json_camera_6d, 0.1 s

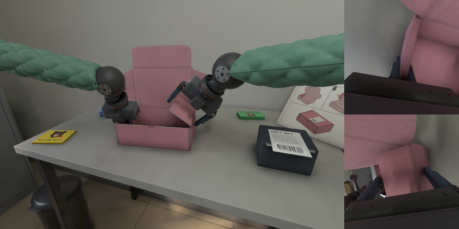R 41 -12 594, -49 46 74, 75 65 10, 110. L -161 54 665, 10 72 68, 98 5 -20, 9. Base. Camera 321, -3 -92 -39
{"right": {"position": [0.041, -0.012, 0.594], "rotation": [0.437, -0.609, 0.661, 0.754, 0.649, 0.099], "gripper": 0.110}, "left": {"position": [-0.161, 0.054, 0.665], "rotation": [0.183, -0.688, 0.702, 0.978, 0.054, -0.202], "gripper": 0.009}, "base": [0.000, 0.000, 0.000]}

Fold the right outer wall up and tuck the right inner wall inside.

{"right": {"position": [0.046, -0.017, 0.591], "rotation": [0.472, -0.576, 0.667, 0.670, 0.726, 0.153], "gripper": 0.110}, "left": {"position": [-0.160, 0.059, 0.669], "rotation": [0.175, -0.717, 0.674, 0.979, 0.055, -0.196], "gripper": 0.006}, "base": [0.000, 0.000, 0.000]}
